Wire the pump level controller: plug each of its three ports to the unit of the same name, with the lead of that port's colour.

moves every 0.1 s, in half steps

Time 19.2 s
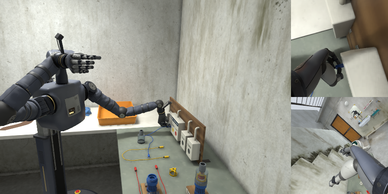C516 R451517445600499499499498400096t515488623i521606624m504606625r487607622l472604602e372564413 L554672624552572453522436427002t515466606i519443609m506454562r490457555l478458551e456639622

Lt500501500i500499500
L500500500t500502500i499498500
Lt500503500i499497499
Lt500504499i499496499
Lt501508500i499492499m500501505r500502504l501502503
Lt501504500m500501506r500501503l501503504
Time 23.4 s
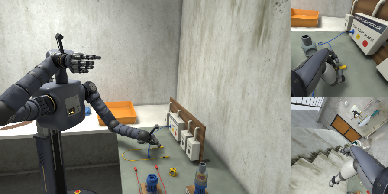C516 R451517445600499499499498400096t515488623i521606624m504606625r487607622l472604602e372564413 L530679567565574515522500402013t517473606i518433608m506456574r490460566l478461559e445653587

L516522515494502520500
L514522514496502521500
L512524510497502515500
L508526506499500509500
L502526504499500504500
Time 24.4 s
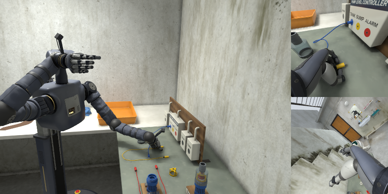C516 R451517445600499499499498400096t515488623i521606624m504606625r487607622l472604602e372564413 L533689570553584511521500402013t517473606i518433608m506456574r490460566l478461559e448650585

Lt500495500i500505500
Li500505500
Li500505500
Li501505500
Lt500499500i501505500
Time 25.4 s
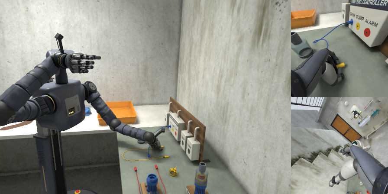C516 R451517445600499499499498400096t515488623i521606624m504606625r487607622l472604602e372564413 L534689570553584511521500402002t518466606i519443608m506456572r490460564l479461558e448650585

Lt501491496i502509495m500500497r500500497
Lt501492497i501509496m500500497r500500497l501500497
Lm500500497r500500497
Lm500500497r500500497l500500498
Lt501490495i502510494m500500497r500500497l500500498
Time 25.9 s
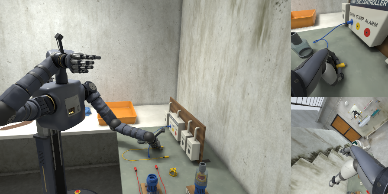C516 R451517445600499499499498400096t515488623i521606624m504606625r487607622l472604602e372564413 L534689570553584511521500402002t518466606i518443608m506456567r491460560l479461554e448650585

L500498500t502487493i503513492m500500497
L500486500t502480488i504519487m500500497r499499498l500499498
L503466502t502485492i503515491m500499498
L514442504498500499500t501490495i502511494m500499498r500499498
L529426510496500499500t501491496i501510495r500499499l500499499e532474509
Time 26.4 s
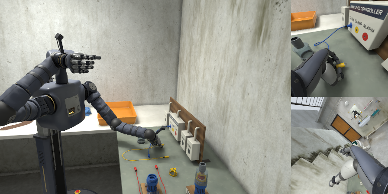C516 R451517445600499499499498400096t515488623i521606624m504606625r487607622l472604602e372564413 L535683571553584511520500402002t517466606i518443608m506455563r490459557l479460552e449649586

L557420519493500503500i502510495
L581418530491500503500r500498499l500499499
L588420541486500503500
L577428558483500503500
L543454584483500503500t502489494i503512492r499499500
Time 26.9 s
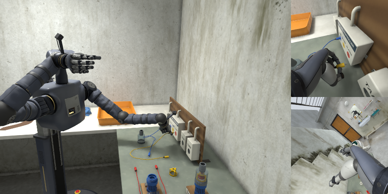C516 R451517445600499499499499400096t515488623i521606624m504606625r487607622l472604602e372564413 L553662579551586502521490403002t517466606i518443608m506455563r490457556l478459551e463634588

L507488603483500503500t502486493i503514491
L466526602483500503500t502489494i503512492
L444548588484500502500t501491496i502510495e445562586
L448554571486500503500
L471546555489500502500
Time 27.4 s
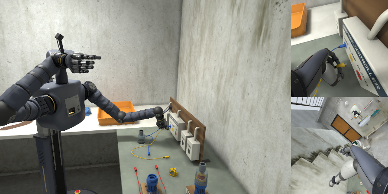C516 R451517445600499500500498400096t515488623i521606624m504606625r487607622l472604602e372564413 L547668603548587489521476405002t517466606i518443608m506455563r490457556l478458551e455644607

L500532533i502510494
L520518513
L517506504
hold
L500500500
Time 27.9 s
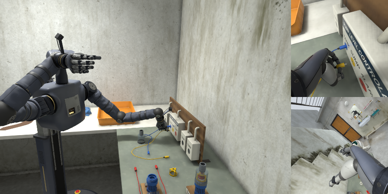C516 R451517445600499499499499400096t515488623i521606624m504606625r487607622l472604602e372564413 L548673607548587487521474406002t517466606i518443608m506455563r490457556l478458551e455644609

hold
hold
L510498499498498503500
L519498503498498506500
L522498503499498504500
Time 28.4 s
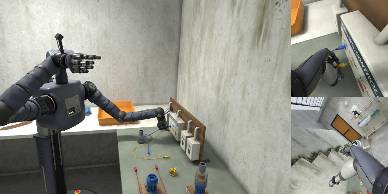C516 R451517445600499499499498400096t515488623i521606624m504606625r487607622l472604602e372564413 L550672608546588487523474406002t517466606i518443608m506455563r490457556l478458551e457642608

L518500502
L515498503
L512498503
L511498502
L511500502
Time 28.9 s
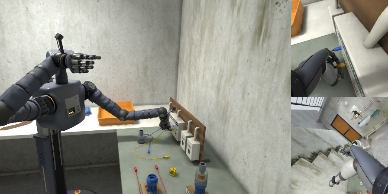C516 R451517445600499499499498400096t515488623i521606624m504606625r487607622l472604602e372564413 L554672608545588487523474406002t517466606i518443608m506455563r490457556l478458551e460638606

hold
hold
hold
L500500500499500502500
L500500500
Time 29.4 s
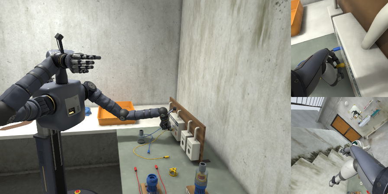C516 R451517445600499499499498400096t515488623i521606624m504606625r487607622l472604602e372564413 L555672608545588487523474406002t517466606i518443608m506455563r490457556l478458551e461637606

hold
hold
L504500501
L507498500501502503500
L512498501t502490495i502511493
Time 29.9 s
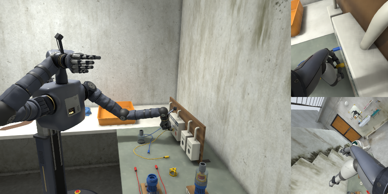C516 R450517445600499499499498400096t515488623i521606624m504606625r487607622l472604602e372564413 L555672608544589487523474406002t517466606i518443608m506455563r490457556l478458551e462637605

L514498500t502488494i503513492
L517498499t502486493i503515491
L519498500t503484491i504517489
L522496500t504482491i504518488
L525496502t504480489i504520487
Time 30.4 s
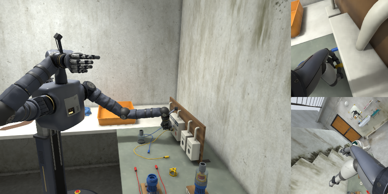C516 R450517445600498500499499400096t515488623i521606624m504606625r487607622l472604602e372564413 L557672609543589487524475406001t515465605i518443608m506455563r490457556l478458551e464634604

R507502500 L524496499
hold
hold
hold
L513498499t507483490i504519487
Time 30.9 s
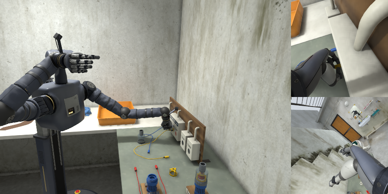C516 R449517445600498500500498400096t515488623i521606624m504606625r487607622l472604602e372564413 L557672609544589487524475406000t513464604i519442608m506455563r490457556l478458551e464633604

L506498499t506485492i503517489
L499498497t506486493i503516490
L494498498t505487494i503515491
R503500499
L497500498t503488494i502514492
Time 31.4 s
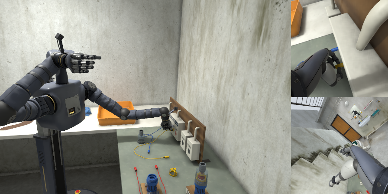C516 R451517445600499499499498400096t515488623i521606624m504606625r487607622l472604602e372564413 L557672608544589487523474406001t515465605i518443608m506455563r490457556l478458551e463636605

hold
Li502513492
Lt502491496i500511494
L501498498t500497499i499504498
Lt500501500i499500500
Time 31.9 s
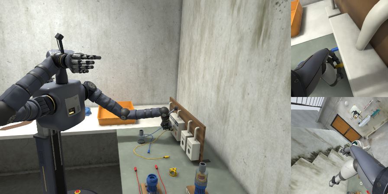C516 R451517445600499499499498400096t515488623i521606624m504606625r487607622l472604602e372564413 L557672608544589487523474406002t515465606i519442609m506455563r490457556l478458551e463635605

Lt500502500i501498500
Lt500504500i500498499
Lt500504500i500497499
Lt500506500i499492499m500501505r500502503l500501503
L500500500t501504500m500501506r500501503
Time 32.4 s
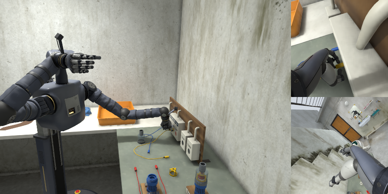C516 R451517445600499499499498400096t515488623i521606624m504606625r487607622l472604602e372564413 L557672608544589487523474406012t515472606i519435608m506456565r490458558l478459552e463636605

Lt502502501i499496500m500500506r500502506l501502506
Li499500500m500500506l501501503
Lm500500505
Lm500500504r500500502l500500502
L502500501m500500502r500500502
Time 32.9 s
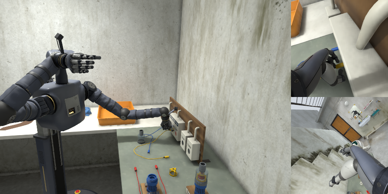C516 R451517445600499499499498400096t515488623i521606624m504606625r487607622l472604602e372564413 L557672608544589487523474406013t517473607i518433608m506456573r490459563l478461557e463635605

Lr500500502
L502500501r500500502l501500502
hold
Lm500500501
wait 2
L491488499
L478476497
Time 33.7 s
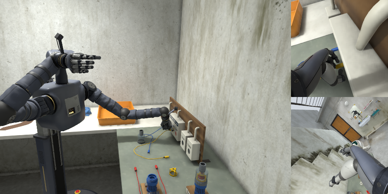C516 R451517445600499499499498400096t515488623i521606624m504606625r487607622l472604602e372564413 L556671608544589487523474406013t517473607i518433608m506456574r490459566l479461559e463636605

L464464493502508501500
L455462485502520501500
L455480470504536501500
L457502460506548502500e459536537
L460512455506556502500e456532541
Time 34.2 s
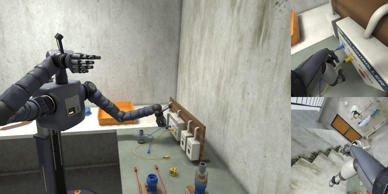C516 R451517445600499499499498400096t515488623i521606624m504606625r487607622l472604602e372564413 L545665602539590480500478402013t517473607i518433608m506456575r490459566l479461559e454644612

L462514453507556500500e457528539
L460514452507556500500
L457514452506556499500
L459514454505556496500
L462514453505556496500
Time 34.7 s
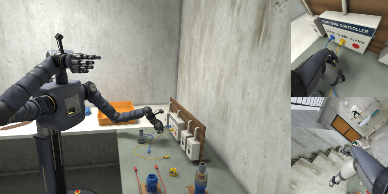C516 R451517445600499499499498400096t515488623i521606624m504606625r487607622l472604602e372564413 L534669589527591468451484414013t517473607i518433608m506456575r490459566l479461559e443650622

L462514453505556496500
L460514452505556496500
L460514452505556496500e474496540
L460512452504556493500e478492541
L459512454503556492500
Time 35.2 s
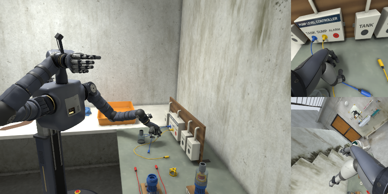C516 R451517445600499500499498400096t515488623i521606624m504606625r487607622l472604602e372564413 L523673576512592463414491449013t517473607i518433608m506456575r490459566l479461559e436651632

L459514454502556494500
L462514453502554494500
L463512454502552494500
L465512458502548494500
L471510464499540494500
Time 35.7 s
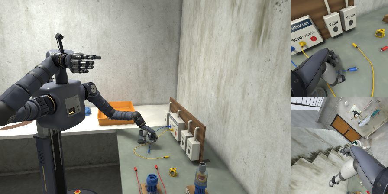C516 R451517445600499499499498400096t515488623i521606624m504606625r487607622l472604602e372564413 L512676564499593462400498496013t517473607i518433608m506456575r490459566l479461559e432648639

L479506477499530497500
L488504485499518497500
L493502493499508497500
hold
hold
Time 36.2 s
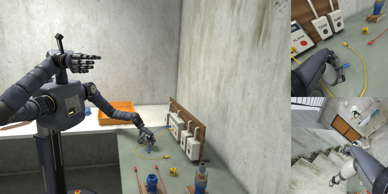C516 R451517445600499499499498400096t515488623i521606624m504606625r487607622l472604602e372564413 L508678560496593463401500511013t517473607i518433608m506456575r490459566l479461559e432647641

L502500501499500502500
hold
hold
L502506494
L504516486
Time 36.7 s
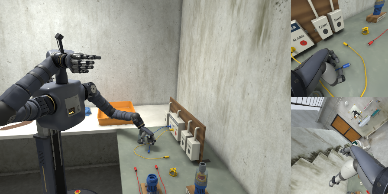C516 R451517445600499499499498400096t515488623i521606624m504606625r487607622l472604602e372564413 L509678560495592462401500511013t517473607i518433608m506456575r490459566l479461559e432647640

L507528478501502498500
L511534476
L508534481
L504530491
L501526498
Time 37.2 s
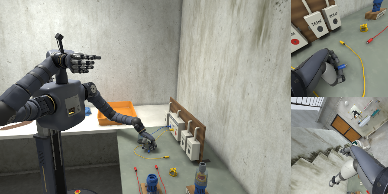C516 R451517445600499499499499400096t515488623i521606624m504606625r487607622l472604602e372564413 L511686555495593463401500512013t517473607i518433608m506456575r490459566l479461559e433651635

L500522500
L500514500
hold
hold
Lt500495500i500505500
hold
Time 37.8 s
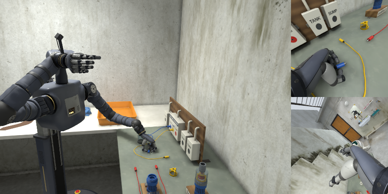C516 R451517445600499499499498400096t515488623i521606624m504606625r487607622l472604602e372564413 L510689555496593463401500512012t517472606i517434608m506456575r490459566l479461559e432652634

Li500505500
Li501505500
Li501505500
Lt500498500i501505500
Lt500501500i500501499
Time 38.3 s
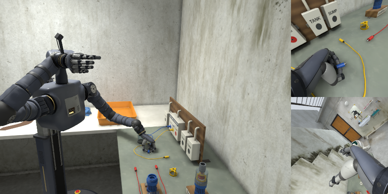C516 R451517445600499499499498400096t515488623i521606624m504606625r487607622l472604602e372564413 L511689555496593463401500512004t518468607i519441609m506456575r490459566l479461559e432652634

Lt500497498i500504497m500500498r500500499l500500499
L500500500502500501500t501492496i502508495m500500497r500500497l500500497
Lt501488494i502511494m500500497
Lt501493497i501507497m500500497r500500497l501499497
Lt500496498i500505498m500500497r500500497l501499498
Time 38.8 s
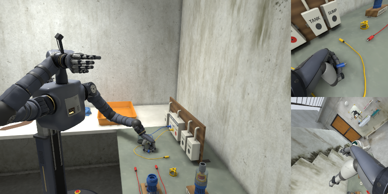C516 R451517445600499499499498400096t515488623i521606624m504606625r487607622l472604602e372564413 L511689555495593463401500512002t518466605i519443607m506456571r490459562l479461556e432651634

Lm500500497l501499498
Lm500500497r500500497l500500498
Lm500500497l500500498
L500494500t501493497i502508496m500500497r500499497l500500498
L500480500t501492496i502509495m500500497l500499498
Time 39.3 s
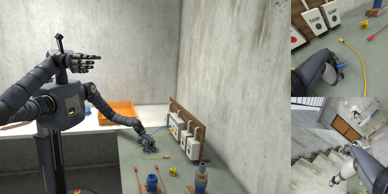C516 R451517445600499499499498400096t515488623i521606624m504606625r487607622l472604602e372564413 L510689555495593463401500512002t518466606i519442608m506456566r490459559l479460553e432651634

L504458501497496501500t501491496i502510495m500500497r500499498
L512438501495490504500m500499498r500499498l500499499
L523432501492478509500m500499498l500499499e528490490
L540436500485464516500
R500500500 L549448501481456518500
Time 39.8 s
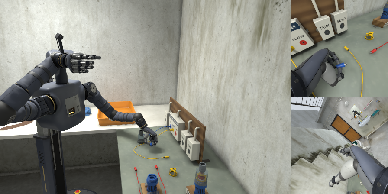C516 R451517445600499499499498400096t515488623i521606624m504606625r487607622l472604602e372564413 L516674555496590456400494496002t517466606i519443608m506455563r490458556l478458551e438650632

L552454501478454519500
L549458501478452519500
L547462502480452520500
L545468501480452520500
L545472501478452519500
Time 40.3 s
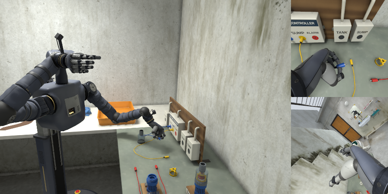C516 R451517445600499499499498400096t515488623i521606624m504606625r487607622l472604602e372564413 L529663555503579439414471458002t517466606i519443608m506455562r490458556l478458551e445650618

L543478500479452517500
L539484499481454518500
L537490498481454518500
L535496497481452518500
L533504498481450518500
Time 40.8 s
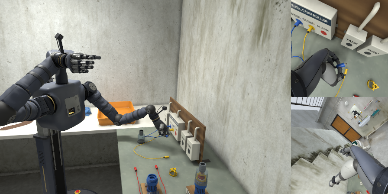C516 R451517445600499499499498400096t515488623i521606624m504606625r487607622l472604602e372564413 L540659554520568429445448435002t517466606i519443608m506455562r490458556l478458551e451648605

L531510497481450518500
L527516496481452518500e514488461
L523522494481452518500e515486467
L522528493482452519500e515484477
L520532492484452521500t502490495r500499500e516482479
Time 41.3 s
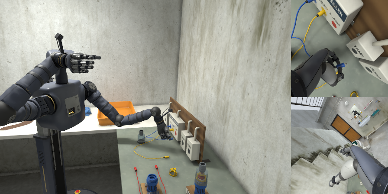C516 R451517445600499499499498400096t515488623i521606624m504606625r487607622l472604602e372564413 L547663553538561431483431430002t517466606i519443608m506455562r490458556l478458551e455645595

L522532493486456517500e520478484
L533532498488462514500e524472485
L538528504492474509500
L536520504497488505500t501489495i502512494
L524510504t501487493i502514492
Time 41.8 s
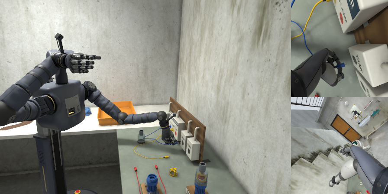C516 R451517445600499499499498400096t515488623i521606624m504606625r487607622l472604602e372564413 L557671552552560439515424437002t518466606i521443608m506455562r490457556l478458551e461638590

L511502502500500500500t502485492i501515491
Lt502489494i498511494r499500499
Lt502490495i500510495
hold
Lt502490495
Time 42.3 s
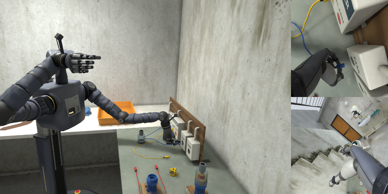C516 R451517445600499499499498400096t515488623i521606624m504606625r487607622l472604602e372564413 L558672552552560439515424437002t516466606i518444608m506455562r489457555l478458551e462637590

hold
L503500502
L513500506
L518500509
L519502508
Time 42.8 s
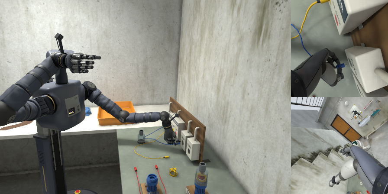C516 R451517445600499499499498400096t515488623i521606624m504606625r487607622l472604602e372564413 L561672554552560439515424437002t516466607i518444608m506455562r489457555l478458551e463635590

L517500507
L515500503
L513498502
L511498502
L509498501
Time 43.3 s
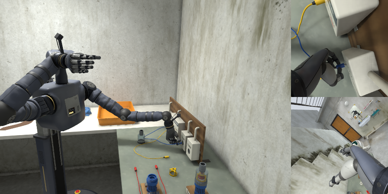C516 R450517445600499499499498400096t515488623i521606624m504606625r487607622l472604602e372564413 L564672554551561439515424437002t516466606i518444608m506455562r489457555l478458551e466631589

Lt503488494i503512493
Lt503486492i503514491
Lt503484491i503516490
Lt504482489i504518488
Lt504480488i504519486
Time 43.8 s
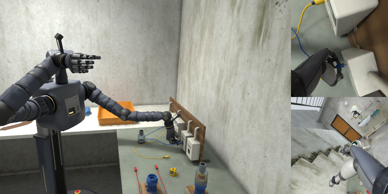C516 R450517445600499499499498400096t515488623i521606624m504606625r487607622l472604602e372564413 L564672554552561439515424437001t515465606i519444608m506455562r489457555l478458551e466630588

Li504520486
hold
Lt505480488
L504496501
L507494500
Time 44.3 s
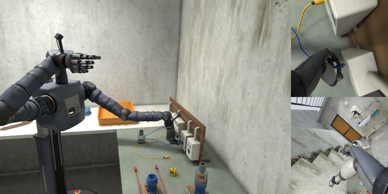C516 R450517445600499499499498400096t515488623i521606624m504606625r487607622l472604602e372564413 L564672554552561439515424437001t515465606i519444608m506455562r489457555l478458551e466630588

L511494498
L516494498
L517492499
L522490500
L526490500
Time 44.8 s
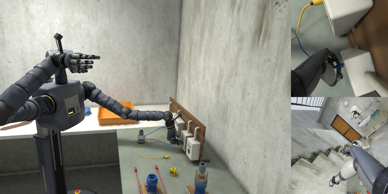C516 R450517445600498499499498400096t515488623i521606624m504606625r487607622l472604602e372564413 L566672554551561440516424437001t514465605i518443608m506455562r489457555l478458551e468627587

L528490502
L525492502
hold
hold
hold
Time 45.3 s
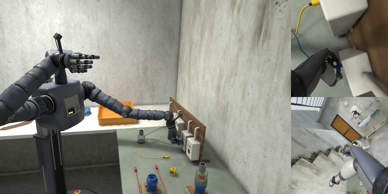C516 R449517445600498499499498400096t515488623i521606624m504606625r487607622l472604602e372564413 L567671554551561440517424437000t513464605i518443608m506455562r489457555l478458551e469624586

L513494502t506483491i504519488
L506496499t507484492i504518489
L498498499t506486493i503517490
L492500497i503516491
L494500498t505486493i503515491
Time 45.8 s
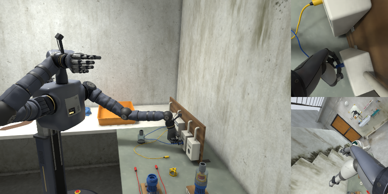C516 R451517445600499499499498400096t515488623i521606624m504606625r487607622l472604602e372564413 L566672554552560440515424437001t516465606i519443608m506455562r489457555l478458551e467628587

Lt504487493i502515491
L497500498i502514492
hold
Lt503487494r500499500
Lt502492496i501509494m500501503r500501502l500501501
L498500499t502500500i500498498m500501506r500501504l501502505
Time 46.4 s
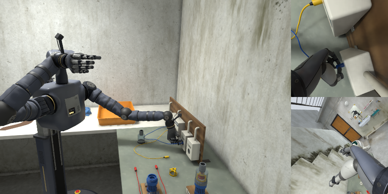C516 R451517445600499499499498400096t515488623i521606624m504606625r487607622l472604602e372564413 L566672554552560439515424437002t516466606i518443608m506456564r490458557l478459551e467628588

Lt501506501i498491499m500501510r500502508l501503506
Lt502508502i499490500m500500509r500501505l501502506
Lt501508502
Lt500503499r500500502
Lt500500499i499500500l500500502
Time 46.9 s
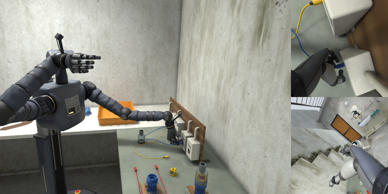C516 R451517445600499499499498400096t515488623i521606624m504606625r487607622l472604602e372564413 L566672554552560439515424437015t518474607i517432608m506456574r490459564l478461558e467629588

Li500501500r500500502
Lr500500502
L502500501
Lr500501501
L503498499
Ll501500500
